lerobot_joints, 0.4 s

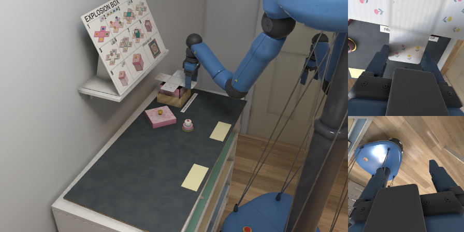R joints 36 -13 126 0 -112 -36, 289 -369 966, 0 0 -100, 0 -100 0, 94. L joints 3 18 98 0 -113 30, 536 241 1009, 4 1 -100, 55 -84 1, 71. Torso joints 800. Base. Camera -700 1139 1881, 69 -44 -58, -54 -84 1
{"right_j1.pos": 36.3, "right_j2.pos": -13.4, "right_j3.pos": 125.8, "right_j4.pos": 0.0, "right_j5.pos": -112.4, "right_j6.pos": -36.3, "right_grip.pos": 100, "left_j1.pos": 3.0, "left_j2.pos": 17.8, "left_j3.pos": 97.6, "left_j4.pos": -0.4, "left_j5.pos": -113.3, "left_j6.pos": 30.1, "left_grip.pos": 75, "t1.pos": 800.0, "forward.pos": 0.0, "left.pos": 0.0, "turn_left.pos": 0.0}

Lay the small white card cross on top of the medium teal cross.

{"right_j1.pos": 36.3, "right_j2.pos": -13.4, "right_j3.pos": 125.8, "right_j4.pos": 0.0, "right_j5.pos": -112.4, "right_j6.pos": -36.3, "right_grip.pos": 100, "left_j1.pos": 3.1, "left_j2.pos": 18.2, "left_j3.pos": 97.0, "left_j4.pos": -0.2, "left_j5.pos": -113.4, "left_j6.pos": 30.1, "left_grip.pos": 73, "t1.pos": 800.0, "forward.pos": 0.0, "left.pos": 0.0, "turn_left.pos": 0.0}
